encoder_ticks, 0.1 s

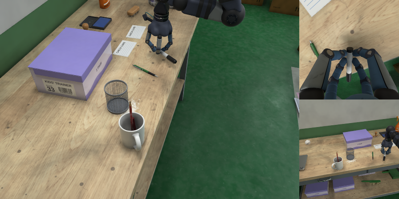R joints 87 -29 138 -1 -105 170, 9 -140 47, 0 -5 -100, -26 96 -5, 20, tips 0 -17 146, 19 2 145, 2 19 146, -16 -2 146. Torso joints 532. Base. Camera 953 114 698, -68 -21 -70, -30 95 0
3032,1713,3616,2034,849,3978,20,0,-17,146,19,2,145,2,19,146,-16,-2,146,532,0,0,2048

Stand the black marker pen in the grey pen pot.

2864,1735,3659,2038,853,3982,5,0,-9,142,10,-6,141,-2,9,141,-7,4,142,532,0,0,2048
